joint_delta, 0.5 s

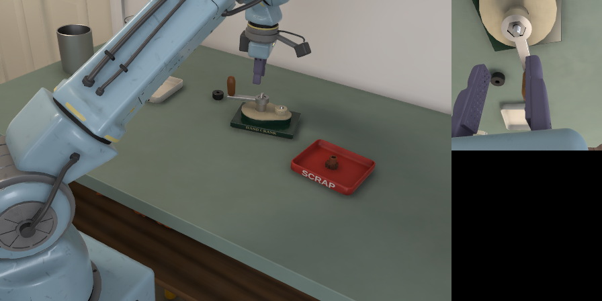R joints 28 49 45 81 -57 76 -104, 650 -29 112, 0 0 -100, -97 -26 0, 36. Torso joints 490. Base. Camera -187 -410 527, 73 39 -55, 50 -86 6

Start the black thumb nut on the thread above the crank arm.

R394543510401459571344500 B500500500
